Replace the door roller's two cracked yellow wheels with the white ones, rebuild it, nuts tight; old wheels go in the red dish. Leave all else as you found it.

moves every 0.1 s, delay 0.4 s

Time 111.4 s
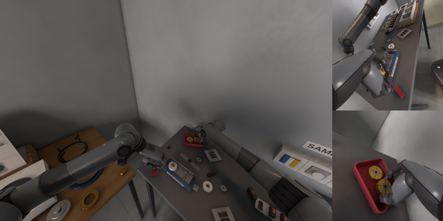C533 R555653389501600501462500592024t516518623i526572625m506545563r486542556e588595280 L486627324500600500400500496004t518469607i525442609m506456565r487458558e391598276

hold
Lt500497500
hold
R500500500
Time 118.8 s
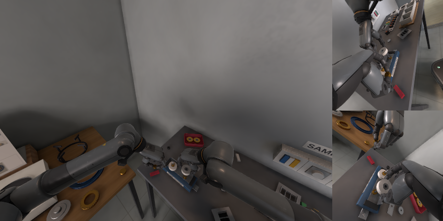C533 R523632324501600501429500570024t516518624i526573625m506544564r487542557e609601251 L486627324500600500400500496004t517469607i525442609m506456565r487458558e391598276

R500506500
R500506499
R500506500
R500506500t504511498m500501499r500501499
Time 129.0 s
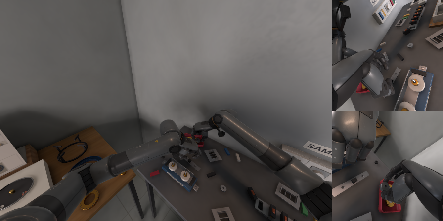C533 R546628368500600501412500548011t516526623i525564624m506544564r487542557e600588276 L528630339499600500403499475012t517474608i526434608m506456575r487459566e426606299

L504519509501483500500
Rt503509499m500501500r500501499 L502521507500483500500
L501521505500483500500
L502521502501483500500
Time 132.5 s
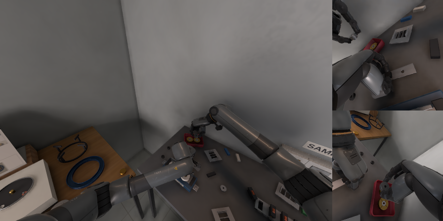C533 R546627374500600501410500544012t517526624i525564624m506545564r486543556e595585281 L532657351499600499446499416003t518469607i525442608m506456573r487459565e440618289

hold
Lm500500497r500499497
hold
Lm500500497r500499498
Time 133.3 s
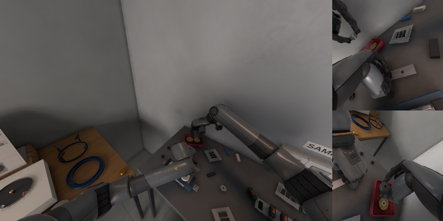C533 R546627374500600501410500544012t517526624i525564624m506545564r486543556e595585281 L532657351499600500446499416003t517469607i525442608m506456566r487458558e440618289

L498461498500497500500
L495453495500496500500
Rt501510497i499492498 L489455488500496500500
L480462480500495500500
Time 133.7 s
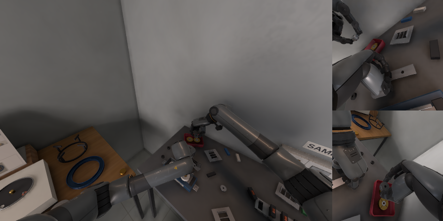C533 R546627374500600501410500544012t517526624i525564624m506545564r486543556e595585281 L532654351499600499446499416003t517468607i525442609m506456564r486458557e440618289

L472476472500495500500e480504491
L468491467499496501500
L472505471499497501500
L481512480500497500500
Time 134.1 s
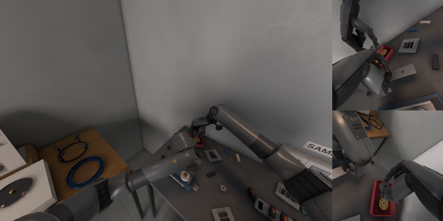C533 R546627374500600501410500544011t517526624i525564625m506545564r486543556e595585281 L530636349500600500450500413003t517468607i525442609m506455563r486457556e439616291

L490512489
L497506495
L500502499499500501500
hold
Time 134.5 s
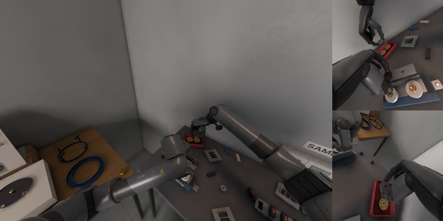C533 R546627374500600501410500544011t517527623i525565625m506545564r486543556e595585282 L518631336500600500456500410003t517468607i525442609m506455563r486457556e430619285

hold
L499500499
L497502497501500499500
L496503496502500498500
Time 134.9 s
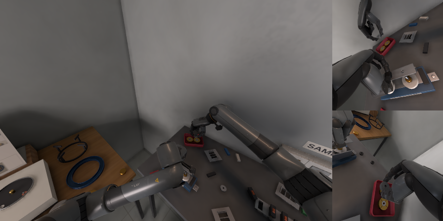C533 R546627374500600501410500544011t517527623i525565625m506545564r486543556e595585281 L515634333499600500457500410003t517468607i525442609m506455563r486457556e427621282

L497503496
L497503496502500499500
L498504498
L500505499
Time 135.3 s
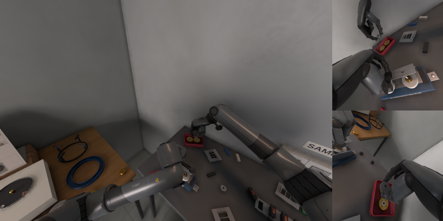C533 R546627374500600501410500544011t517527623i525565625m506545564r486543556e595585281 L515634333500600500457500410003t517468607i525442609m506455563r486457556e426621281

L500506500
L500505500
Rt503508498i499490497 L500505500
L500505500
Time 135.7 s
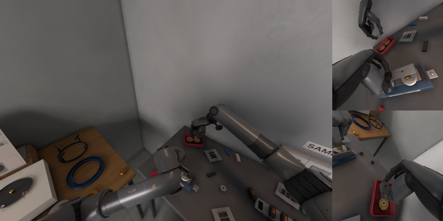C533 R546627374500600501410500544011t517527623i525565625m506545564r486543556e595585281 L514636332501600503457503410003t517468607i525442609m506455563r486457556e423622278

L500506500
L500506500
L500505499
L500505499
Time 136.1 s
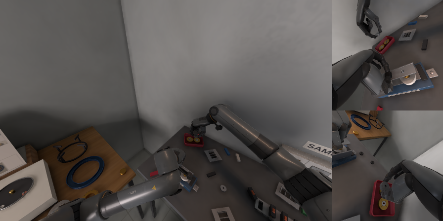C533 R546627374500600501410500544011t517527623i525565625m506545564r486543556e595585281 L514638332501600503457503410003t517468607i525442609m506455563r486457556e423622277

L500505500
L500504500
hold
hold
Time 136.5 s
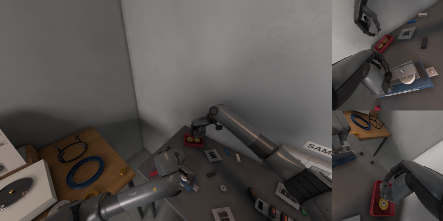C533 R546627374500600501410500544011t518527623i525564625m506545564r486543556e595585281 L514641332501600503457503410003t517468607i525442609m506455563r486457556e423622277

Lt501497499i500504498
Rt500509498 Lt500499500i500501500
L499500500t500501500i500499500
L499498500t500502500i500498500
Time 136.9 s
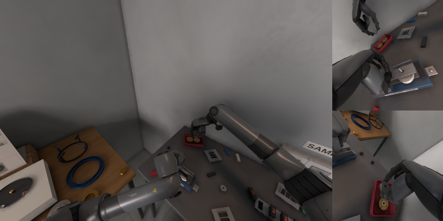C533 R546627374500600501410500544011t518527623i525564625m506545564r486543556e595585282 L514643332501600503457503410003t517468607i525442609m506455563r486457556e423622276

L500488500t500503500i500498500
L499478501500502500500t500503500i500497500
L494474507500507500500t500504500i501494500m500501504r500501503
L489476515500513501500t500502500m500501507r500501505
L483483522499517501500m500501507r500501505
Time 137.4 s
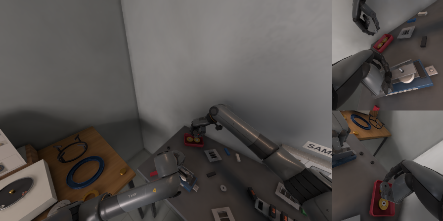C533 R546627374500600501410500544011t517527623i525564625m506545564r486543556e595585281 L513642332501600503457503410005t517470607i525441609m506455563r486457556e422622276

L478491528499519501500m500500506r500501505
L476497530500518500500m500500505r500501505
L477501530500518500500r500501505
L478507528500518501500
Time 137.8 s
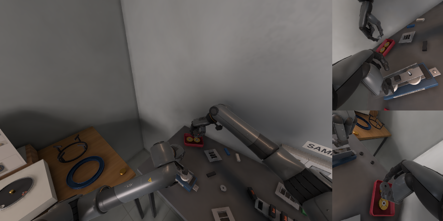C533 R545627374500600501410500544011t516527623i525564625m506545564r486543556e595585282 L511633335501600503448503415011t517473607i526435609m506456567r487458559e421619281

Rt503509498 L479514527500518501500
L482522522500518500500
L486529517500518500500
L491535511500518500500
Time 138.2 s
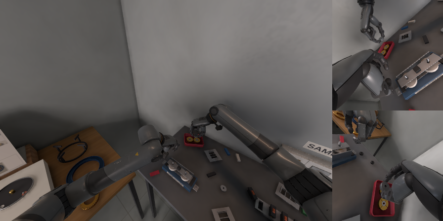C533 R546627374500600501410500544011t516527623i525564625m506545564r486543556e595585281 L502630347501600501426501432012t517473607i526434609m506457574r487459565e412612285

L496536505500517501500
L499533501500513501500
L500526500500509500500
L500515499
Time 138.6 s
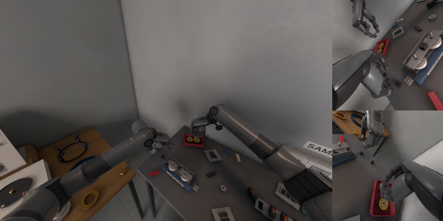C533 R546627374500600501410500545011t518527623i525564625m506545564r486543556e595585281 L493641358500600501409500458012t517473607i526434609m506457575r487460567e408606288

hold
hold
hold
Lt500503500i500497500
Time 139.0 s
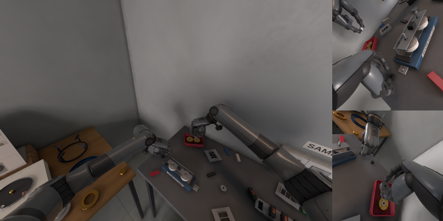C533 R546627374500600501410500545011t518527623i525564625m506545564r486543556e595585281 L492654359500600500403500475012t517473607i526434609m506457575r487460567e410607288

L500501500
L501503500
L501505500
L501505500
L500505500
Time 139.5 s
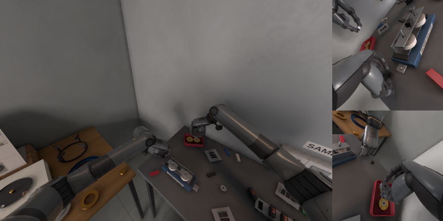C533 R546627374500600501410500545011t518527623i525564625m506545564r486543556e595585281 L492654359500600500403500474013t517474607i526433609m506457575r487460567e410607288

L500505500
L500506500
hold
L500500500
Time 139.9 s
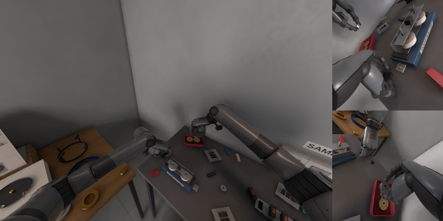C533 R546627374500600501410500544011t518527623i525564625m506545564r486543556e595585281 L493656359500600500403500474016t517476607i526431609m506457575r487460567e411608288

hold
hold
Rt501509498
hold
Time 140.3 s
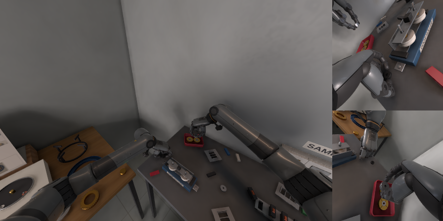C533 R546627374500600501410500544011t518527623i525564625m506545564r486543556e595585282 L493658359500600500403500474016t517476607i526432609m506457575r487460567e411608288

hold
Lt500498500i500502500
Lt500495500i499505500
L499500499
Li499505500
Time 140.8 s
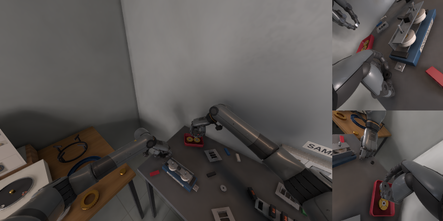C533 R546627374500600501410500544011t517527623i525564625m506545564r486543556e595585281 L493658359500600500403500474016t517476607i526432609m506457575r487460567e411608288

L500500500t500498500i499505500
Li499505500
Lt500502500i500500499
Lt501499499i500501499m500500498r500500498
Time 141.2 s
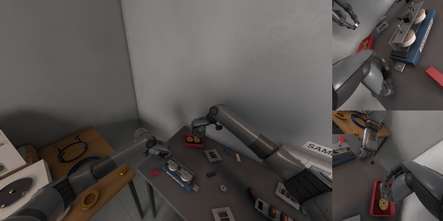C533 R546627374500600501410500544011t517527623i525564625m506545564r486543556e595585281 L493658359500600500403500474009t517472607i526436609m506457575r487460567e411608288

Lt501498499i500502499m500500497r500500497
Lt501496499i500503499m500500497r500500497
Lt500497499i500504499m500500497r500500497
Lm500500497r500500497
